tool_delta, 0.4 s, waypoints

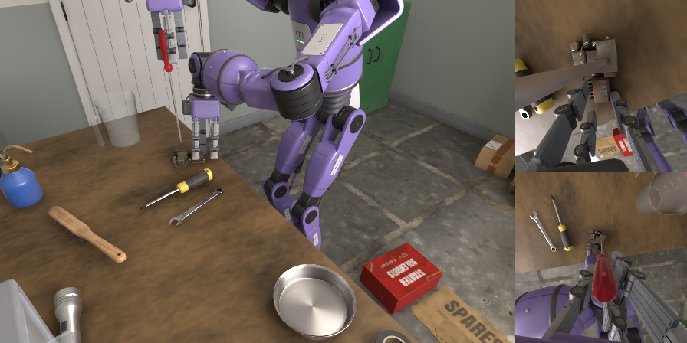R -215 295 886, 0 100 0, -23 0 97, 18. L -159 585 881, -6 97 -23, -28 21 94, 30. Camera 612, 0 60 80, 100 0 0

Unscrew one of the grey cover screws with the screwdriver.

R504491500500500591482 L500501500500500500494
